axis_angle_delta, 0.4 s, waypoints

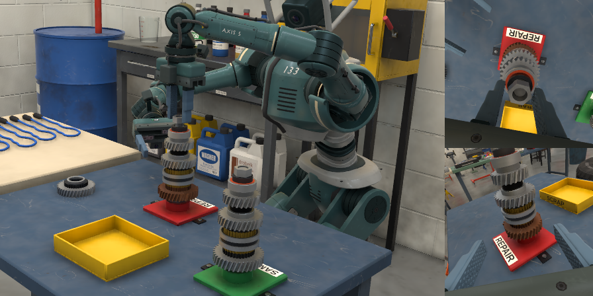R 512 134 914, 10 96 -26, 100 -10 0, 90. L 526 252 1031, 0 -1 -100, -33 94 -1, 37. Base. Camera 1039 1483 1362, -43 -85 -29, -90 44 4

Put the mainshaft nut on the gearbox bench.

right position: 0.0 0.0 0.0
left position: 0.0 0.0 -0.1; rotation: 0.00 0.00 -1.00 52.5
base: -0.1 0.0 0.0
